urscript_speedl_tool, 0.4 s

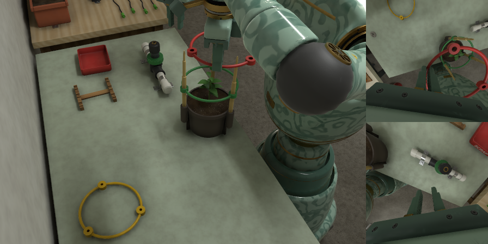R -25 586 1024, 0 100 0, -86 0 51, 24. L 74 455 626, 1 100 0, 20 0 98, 6. Base. Camera 793, 0 71 70, 100 0 0

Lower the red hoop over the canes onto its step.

speedl(in_tool([0.000, 0.000, 0.000, 0.00, 0.00, 0.00]), a=5) # right
rq_move(200) # right
speedl(in_tool([0.062, 0.145, 0.035, 0.00, 0.00, -0.17]), a=5) # left
rq_move(255) # left
set_base([0.000, 0.000, 0.000])
